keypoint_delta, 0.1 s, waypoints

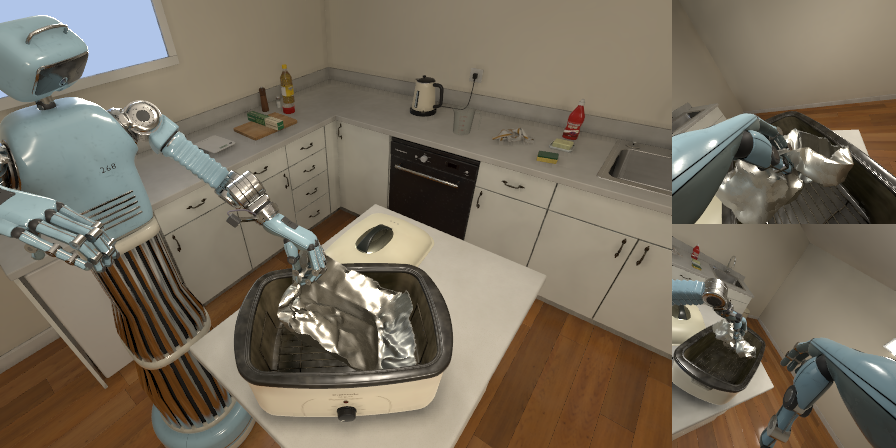R -463 390 456, 0 100 0, 99 0 -10, 108, tips 16 23 126, 25 155 127, 7 155 127, -11 156 122, -28 156 103. L -116 631 614, -19 93 -31, -97 -13 22, 0, tips 15 -84 125, 24 -92 127, 7 -92 128, -11 -91 122, -27 -93 106. Camera 970, -3 61 79, 100 5 0

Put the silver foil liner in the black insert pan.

R500500500500501501500500500m500500500 L471536493497497498497499500t503482492i498512496m499508497r500500500l500500500
